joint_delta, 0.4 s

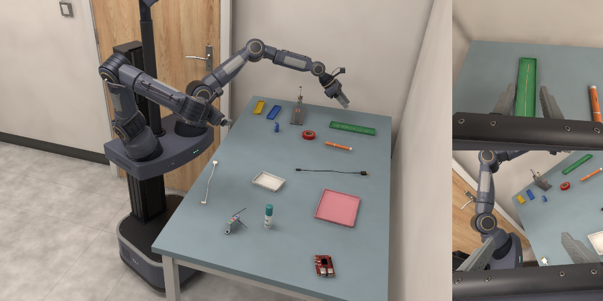R joints -2 22 7 87 39 88 103, 410 -37 311, -31 83 -46, 91 11 -41, 110. L joints 64 42 35 55 -23 33 158, 565 706 134, 67 26 -70, 36 -93 0, 40. Torso joints 443. Base. Camera 1367 -1034 1032, -57 62 -54, 73 68 1

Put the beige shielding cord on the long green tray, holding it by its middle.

L503492502505504505499500 B500500500
